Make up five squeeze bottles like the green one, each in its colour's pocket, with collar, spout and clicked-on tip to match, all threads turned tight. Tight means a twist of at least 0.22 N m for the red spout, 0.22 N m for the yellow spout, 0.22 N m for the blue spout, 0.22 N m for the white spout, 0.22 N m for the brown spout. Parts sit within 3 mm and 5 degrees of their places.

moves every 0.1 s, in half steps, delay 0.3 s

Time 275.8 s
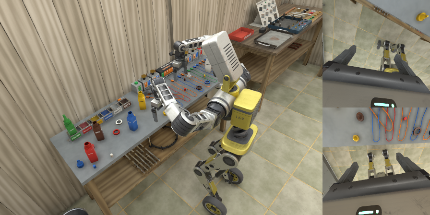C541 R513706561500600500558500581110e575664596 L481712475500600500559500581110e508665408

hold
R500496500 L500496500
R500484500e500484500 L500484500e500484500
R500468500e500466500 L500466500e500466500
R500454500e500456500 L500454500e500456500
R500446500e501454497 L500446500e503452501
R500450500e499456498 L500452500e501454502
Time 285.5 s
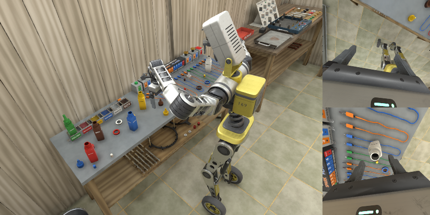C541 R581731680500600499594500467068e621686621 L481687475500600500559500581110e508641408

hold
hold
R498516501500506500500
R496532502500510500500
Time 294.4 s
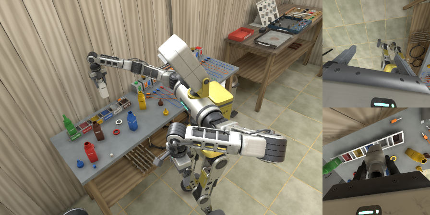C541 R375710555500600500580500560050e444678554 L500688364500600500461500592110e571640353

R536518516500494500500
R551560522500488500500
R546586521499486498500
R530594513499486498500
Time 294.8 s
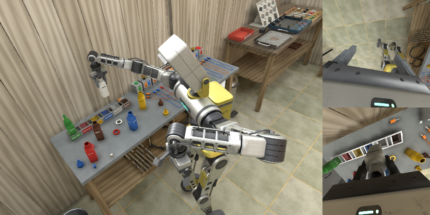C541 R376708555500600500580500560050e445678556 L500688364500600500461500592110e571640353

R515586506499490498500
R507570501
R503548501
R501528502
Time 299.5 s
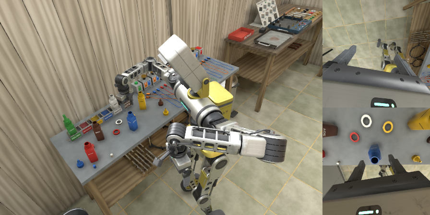C541 R424729513499600501555500583068e463685574 L500687364500600500461500592110e571640353

hold
hold
hold
hold
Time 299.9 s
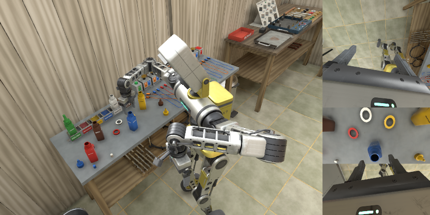C541 R426733511499600500555500583068e462685574 L500687364500600500461500592110e571640353

R499516498500502500500
R495532496500506500500
R495550496
R496560497500504500500
R498564501
R498558501
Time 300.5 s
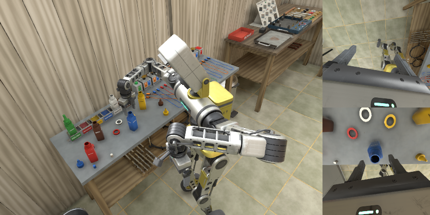C541 R425737511499600500557500582068e462687573 L500687364500600500461500592110e571640353

R500542500
R500526500
R500512500
hold
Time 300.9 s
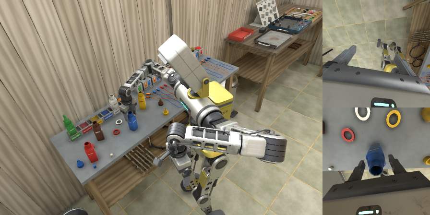C541 R425750511500600500558500581068e462689573 L500687364500600500461500592110e571640353

hold
R500498500500500500477
hold
R500500500
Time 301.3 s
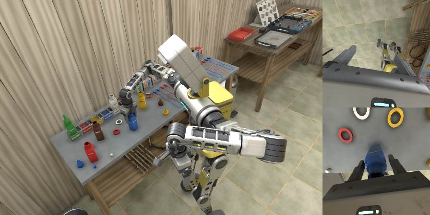C541 R425753511500600500558500581068e462690573 L500687364500600500461500592110e571640353

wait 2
R500500500502500499494
hold
R500500500500500500500
hold
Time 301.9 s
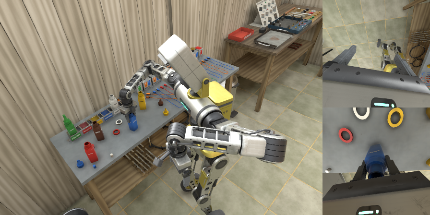C541 R425752511500600500558500581050e461690573 L500687364500600500461500592110e571640353

hold
R498486501
R495470503
R481448511500502500500e498482501
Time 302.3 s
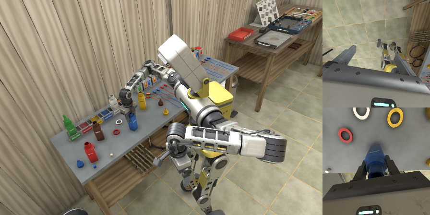C541 R425752511500600500558500581049e461690573 L500687364500600500461500592110e571640353

R462436523500504500500
R440446535500506500500
R425466546500506500500
R416480551500508500500
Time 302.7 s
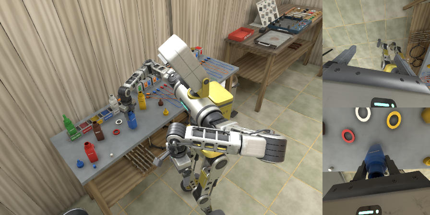C541 R423746512500600500559500581049e461688573 L500687364500600500461500592110e571640353

R413484550501510502500
R413486550501510502500
R413486550501508502500
R413486550501508502500
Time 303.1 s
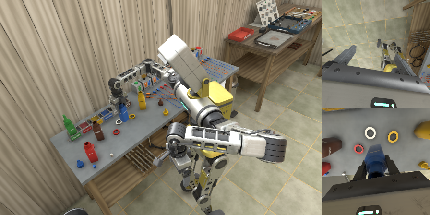C541 R408738521500600500563500578049e460687572 L500687364500600500461500592110e571640353

R413486550501510502500
R415488549501510502500
R420492546503508501500
R433502539
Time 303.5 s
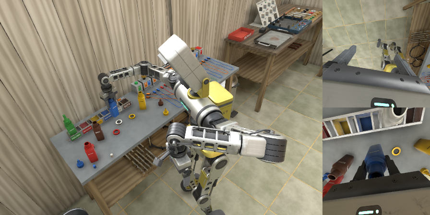C541 R390734532500600500568500574049e453688566 L500687364500600500461500592110e571640353

R447512529501504502500
R468518517
R486518508
hold
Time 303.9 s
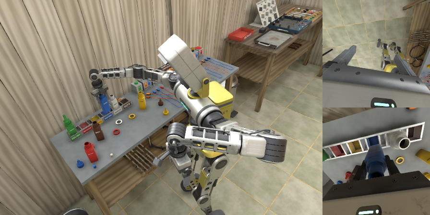C541 R372733542500600500572500570049e442688552 L500687364500600500461500592110e571640353

hold
hold
hold
hold
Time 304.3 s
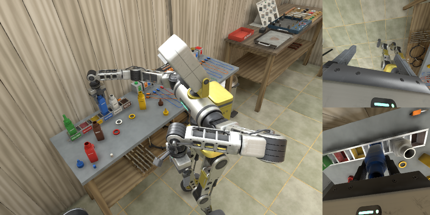C541 R369736544500600500572500569049e441688550 L500687364500600500461500592110e571640353

R501514502
R503530501
R503542501e500508504
R500546500
R500544500500500500500
